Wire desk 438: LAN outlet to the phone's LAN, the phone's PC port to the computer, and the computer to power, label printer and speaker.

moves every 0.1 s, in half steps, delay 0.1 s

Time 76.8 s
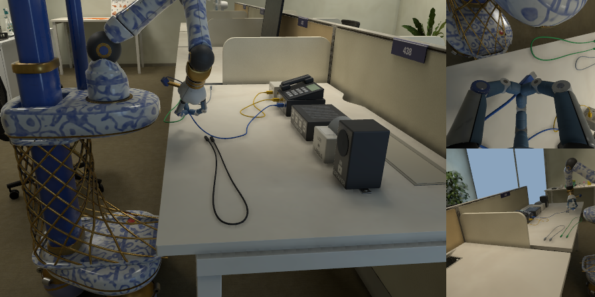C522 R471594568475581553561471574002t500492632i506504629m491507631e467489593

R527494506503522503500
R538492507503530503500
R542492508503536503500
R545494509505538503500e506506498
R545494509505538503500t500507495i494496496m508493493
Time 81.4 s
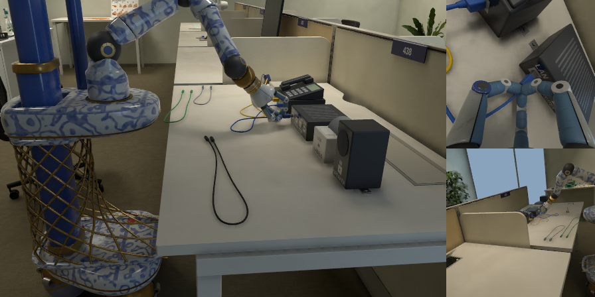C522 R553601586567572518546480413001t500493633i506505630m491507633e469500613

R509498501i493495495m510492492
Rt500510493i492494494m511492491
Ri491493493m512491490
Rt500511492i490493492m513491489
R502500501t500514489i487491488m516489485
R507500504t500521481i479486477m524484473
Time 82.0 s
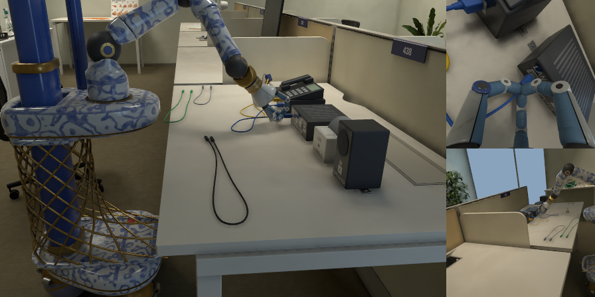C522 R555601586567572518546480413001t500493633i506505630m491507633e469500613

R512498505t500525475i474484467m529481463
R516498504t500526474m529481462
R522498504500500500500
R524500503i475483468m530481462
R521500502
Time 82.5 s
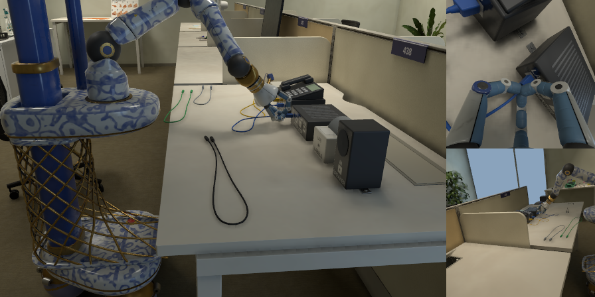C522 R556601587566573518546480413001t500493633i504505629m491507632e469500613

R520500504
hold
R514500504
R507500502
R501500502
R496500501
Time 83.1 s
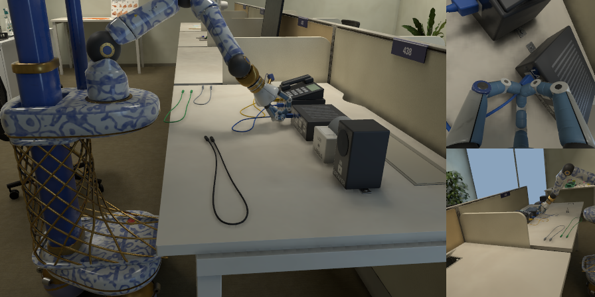C522 R556601587567572518546480413000t500493633i504505629m491507633e469500612

R496500501
Rt500525475i476483470m529481464
Rt500522479i478485475m526483469
Rt500520482i481486479m524484474
hold
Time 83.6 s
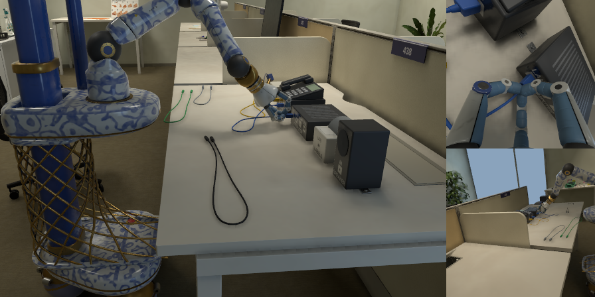C522 R556601587567572518546480413000t500494633i504505630m491507633e469500613

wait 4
Rm524484474
Rt500514488i486490486m518487482
Rt500501495i499497496m506494493
Rt500492499i508502502m496500499
R498500501t500490499i509503502m494501499
Rt500491501m493501500
Rt500496501m495501501
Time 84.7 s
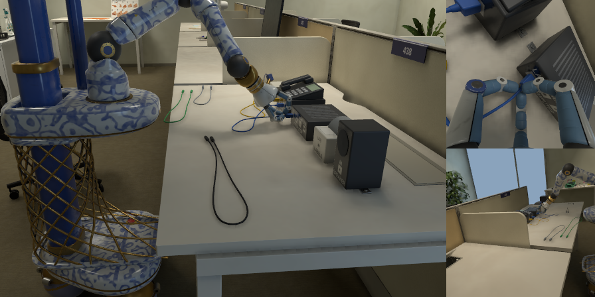C522 R556601587567572518546480413008t500487632i509506631m489507632e469500613

Ri502501501m499501501
Rt500501500i502501501
Rm501500500
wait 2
R488482495498494501500
R474464491498486501500
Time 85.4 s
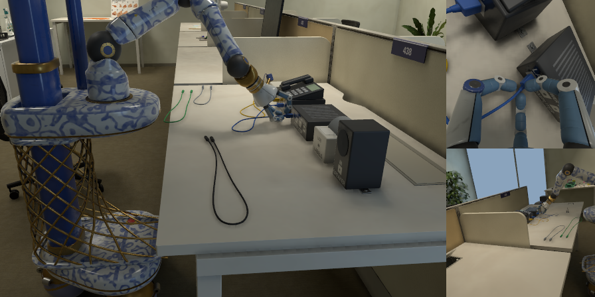C522 R556601587567572518546480413016t500484632i514508633m486508633e469500613

R466462483498480501500
R465470473498474501500
R462478464498470501500
R458484458499466498500e511496459
R457488457499464498500
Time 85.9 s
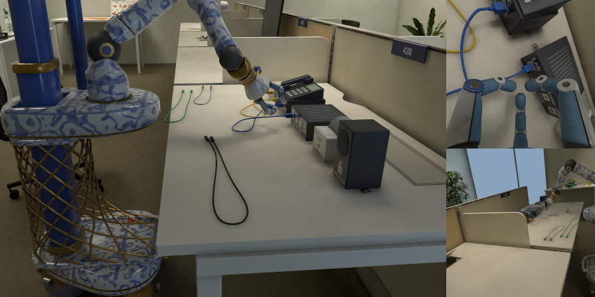C522 R545592580561573531564477427016t500484632i514508633m486508633e466493606

R457490457498462499500
R457490455498462499500
R457490455498464499500
R459492454498464499500
R459494456498464501500
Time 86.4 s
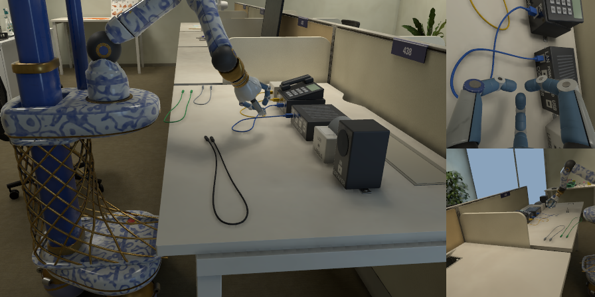C522 R533589569549573548585474453016t500484632i514508633m486508633e470493593

R459496456496462501500e516518457
R459496456496464499500e516520462
R459498456496464499500
R458500458496464499500
R458504458494464500500
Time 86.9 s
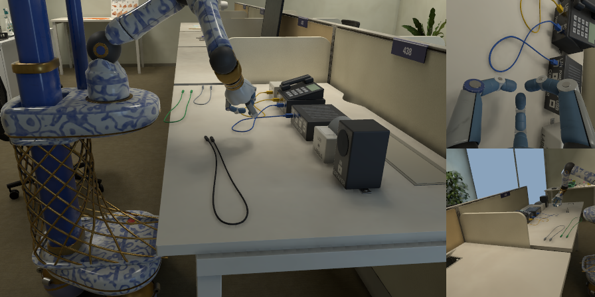C522 R523589558532574559595473483016t500484632i514508633m486508633e473497582

R460504458494466500500
R461506460492466500500
R461508460492464500500
R461508460492464500500e508520479
R459508460491466499500e507520483
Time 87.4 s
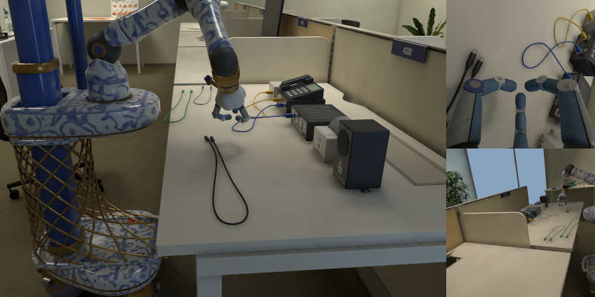C522 R510590545510579561594472520016t500484632i514508633m486508633e475501572

R459510462491466497500
R460514464491466499500
R462520472491466499500
R468528483491468499500
R477534499493474498500
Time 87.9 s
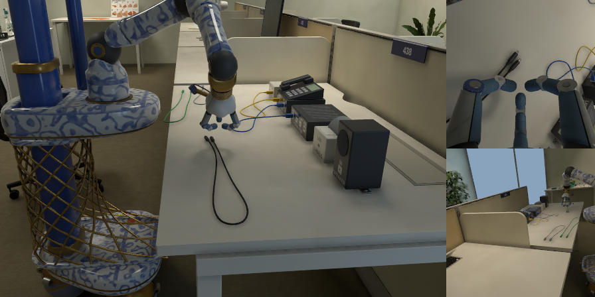C522 R498595536493583555581473551016t500484632i514508633m486508633e476505568

R485536511496480499500
R492522509498488499500
R499506502
hold
R501500502
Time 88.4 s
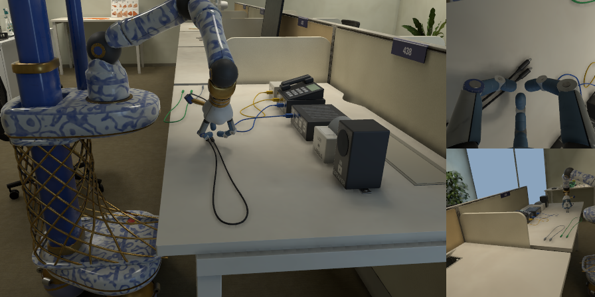C522 R495601536487585551574473562016t500484632i514508633m486508633e478507569

Rt500497500i502501500m498501500e504504507
R500504508498502501500t500491500i507504500m493504500
R503508516496502499500t500491500i508505500m492505500
R501510518496502499500
R502510520496502499500
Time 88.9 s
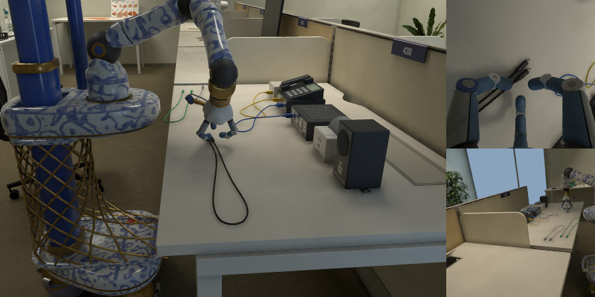C522 R496602539488586550574475562032t500476633i520512633m480512633e478507572

R501510518496500499500t500499500
R503510518496500499500
R502514514496502499500
R501518510
R493516504498500499500
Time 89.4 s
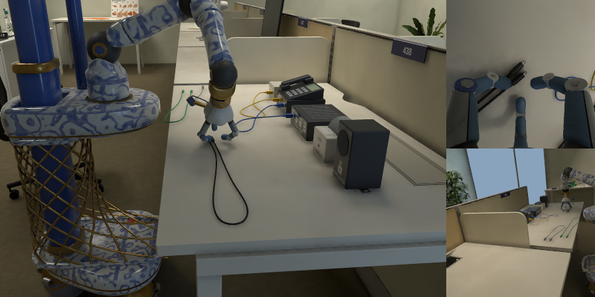C522 R496606543489588546575476562036t500474633i522513633m478513633e478506577

R485512498
R478504496
R477496494t500501502i497498500m502498500e498498499
R489484491502500501500t500503502i496497500m504497500e498498494
R502474487507500502500t500504501i496497500m504497500e498498486
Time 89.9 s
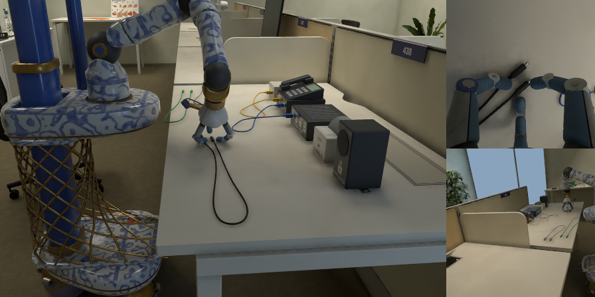C522 R492607543490588546575477562033t500476632i521512633m479512633e478506577

R511480482509500501500t500504500i495497500m505498500
R514490479511500503500t500503500i495497500m505498500
R510496484t500503500m504498500
Rt500499499i499500499m501499499
Rt500504497i493496496m507496496
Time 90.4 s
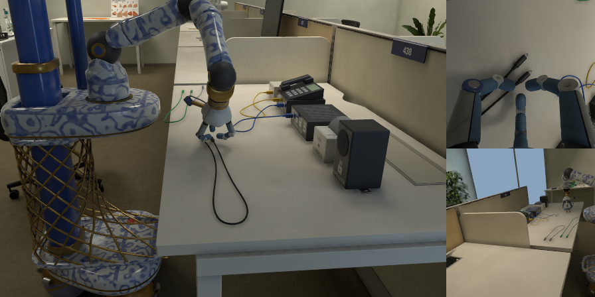C522 R494603538488585552575474561019t500482633i515508633m485509633e478508571

Rt500502500i499500500m501499500
R501502502t500503499i495497498m504497498
R499510511t500500502i502501502m498501502
R497518518499498498500t500500501
R501520516
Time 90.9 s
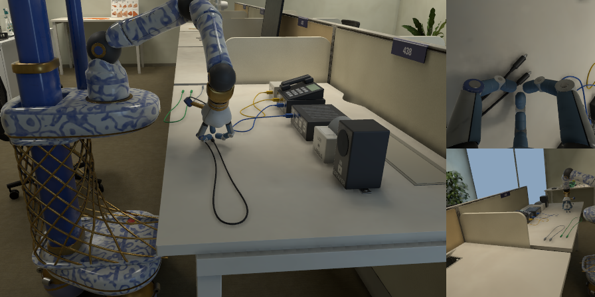C522 R494604540488585552575474561013t500484632i512507632m488507632e478508572

R503518511
R507516504
R509512501t500503500i497499500m502499500
R509510501t500505500i496497500m504498500
Ri495497500
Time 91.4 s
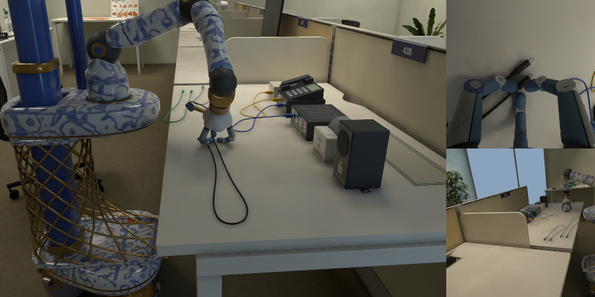C522 R495608542488585551575474561012t500486632i512507633m488507632e479510573

R502508501502500499500t500499501i500499500m504498500
R502510501i501500500m504497500
Rm504497500
R502508499m502499500
Rt500503499i496498498m504497496
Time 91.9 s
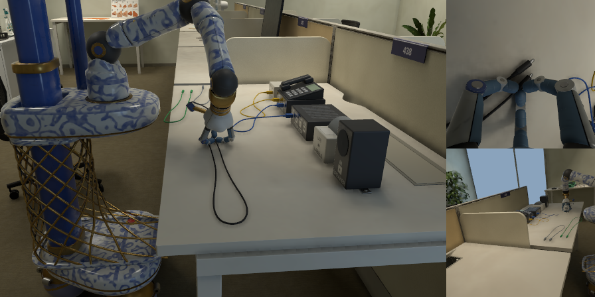C522 R496608542488585551575474561007t500487632i512506632m493505633e479510572

R502508499i495498498
Rm504497496
Rt500503498i495498498m505496495
hold
Rt500505498i496498499m507495494
